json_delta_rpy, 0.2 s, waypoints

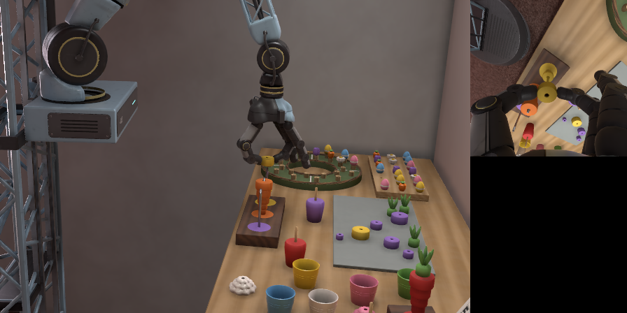R 533 87 141, 0 0 -100, 92 39 0, 31, tips 0 -31 158, 30 94 177, 0 23 160, -30 99 175. Base. Camera 415 -1494 636, 2 96 -29, 100 -1 3

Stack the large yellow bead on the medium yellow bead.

{"arm": {"position": {"x": 0.6, "y": 0.0, "z": -16.3}, "grip": 0.11, "thumb": {"thumb_x": 0.0, "thumb_y": 5.4, "thumb_z": -1.8}, "index": {"index_x": 0.0, "index_y": -0.1, "index_z": 0.1}, "middle": {"middle_x": 0.0, "middle_y": -8.7, "middle_z": -3.3}, "ring": {"ring_x": 0.0, "ring_y": -0.2, "ring_z": 0.1}}}
